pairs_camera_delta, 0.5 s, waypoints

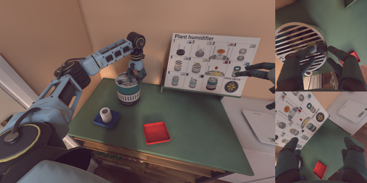R 394 -16 349, 24 14 96, 52 82 -25, 112, tips 19 -66 131, 19 66 131, -19 66 131, -19 -66 131. L -8 -74 652, 0 72 70, 87 34 -35, 32, tips 18 24 131, 19 -24 131, -19 -24 131, -19 24 131. Base. Head 32 44. Camera 1416, 0 -72 -69

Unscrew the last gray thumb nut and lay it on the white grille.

R: position x=+0 y=+0 z=+0 thumb thumb_x=+0 thumb_y=+0 thumb_z=+0 index index_x=+0 index_y=+0 index_z=+0 middle middle_x=+0 middle_y=+0 middle_z=+0 ring ring_x=+0 ring_y=+0 ring_z=+0 | L: position x=+0 y=-1 z=+1 rotation rx=+0.0 ry=-0.1 rz=-0.1 grip=-24 thumb thumb_x=+0 thumb_y=-7 thumb_z=+0 index index_x=+0 index_y=+9 index_z=+0 middle middle_x=+0 middle_y=+8 middle_z=+0 ring ring_x=+0 ring_y=-8 ring_z=+0 | base forward=+0 left=+0 turn_left=+0.0 | head pan=-0.1 tilt=+0.0
